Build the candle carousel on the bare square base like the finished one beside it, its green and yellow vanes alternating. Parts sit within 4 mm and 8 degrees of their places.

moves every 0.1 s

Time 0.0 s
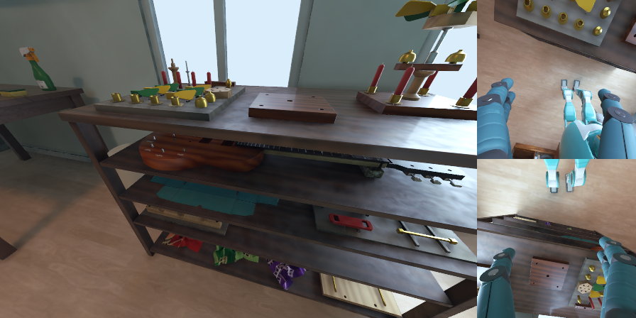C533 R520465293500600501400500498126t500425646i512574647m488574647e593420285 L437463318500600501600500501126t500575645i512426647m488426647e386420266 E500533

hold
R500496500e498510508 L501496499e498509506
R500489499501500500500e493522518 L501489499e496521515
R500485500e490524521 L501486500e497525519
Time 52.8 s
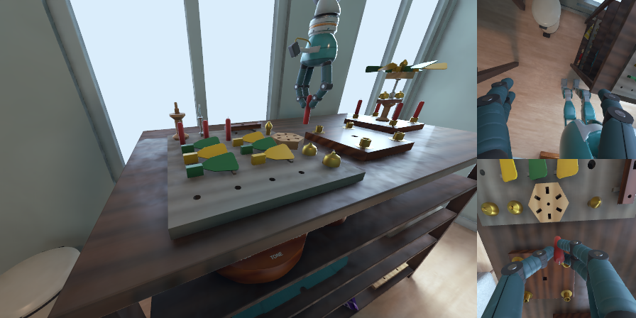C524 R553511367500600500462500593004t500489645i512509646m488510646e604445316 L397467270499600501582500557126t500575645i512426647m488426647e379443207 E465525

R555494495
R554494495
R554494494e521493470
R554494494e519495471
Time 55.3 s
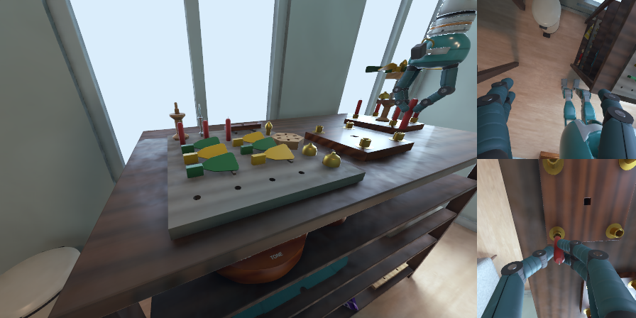C524 R614514359502600503462498592004t500489645i512509646m488510646e623438285 L398467270499600501582500557126t500575645i512426647m488426647e379443207 E465525

R500507500
R500505501
R500504500
R501505500
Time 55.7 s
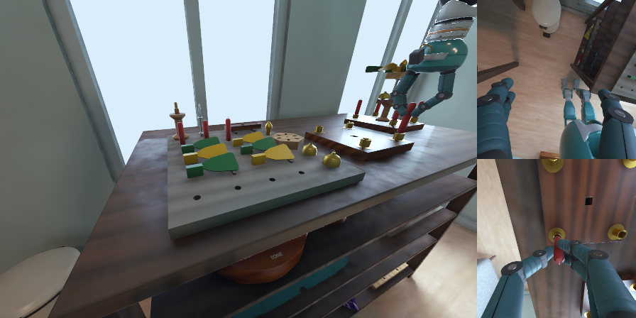C524 R614516359502600503462498592004t500489645i512509646m488510646e623438286 L397467270499600501582500557126t500575645i512426647m488426647e379443207 E465525

R500505500
R500505500
hold
R500501500
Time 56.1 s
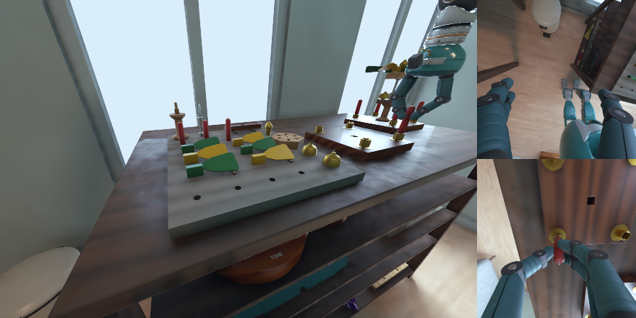C524 R615518359502600503462498592004t500489645i512509646m488510646e623438286 L397467270499600501582500557126t500575645i512426647m488426647e379443207 E465525

hold
hold
R500503500t500505498i500496499m500496499
R500506500t500499500i500499500m500499500
R500506500t500498500i500502500m500502500
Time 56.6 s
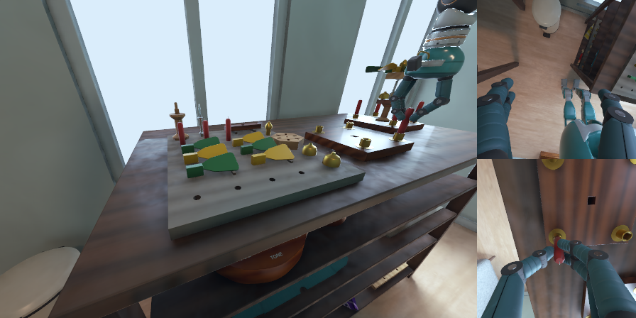C524 R615519359502600503462498592005t500488645i512510647m488511646e623438287 L397467270499600501582500557126t500575645i512426647m488426647e379443207 E465525

R500504500t500497500i500503500m500503500
R500502500t500497500i500504500m500504500
R500501500t500495500i500507500m500506500
Ri500507500m500505500
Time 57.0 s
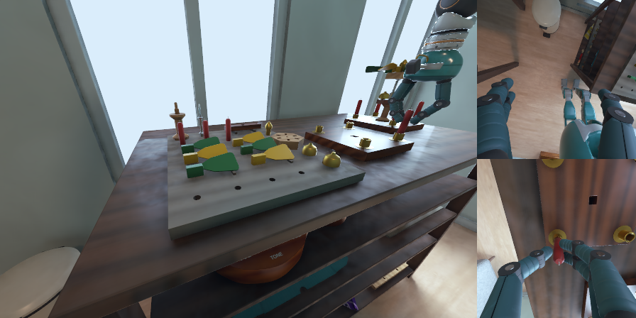C524 R615521359502600503462498592012t500484645i512513646m488515646e623438287 L397467270499600501582500557126t500575645i512426647m488426647e379443207 E465525

Ri500505500
R500498500t500496500i500505500m500504500e502503499
R500489500t500494500i500505500m500505500
R497480500
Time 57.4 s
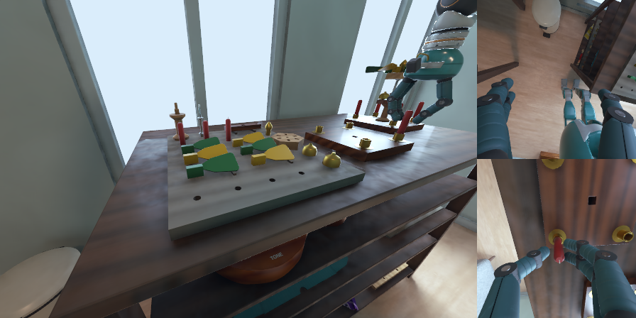C524 R615519359502600503462498592023t500480645i512520646m488519646e623439286 L398468270499600501582500557126t500575645i512426647m488426647e379443207 E465525

R481476501i500503500
R463477502
R451485502499500500500
R447494502
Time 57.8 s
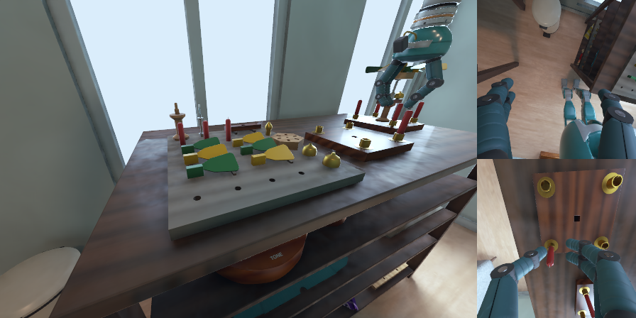C524 R601510360502600503462498593029t500476645i512522646m488522646e622438288 L397468270499600501582500557126t500575645i512426647m488426647e379443207 E465525

R445498503
R445500503
R445500503
R445500503499500501500
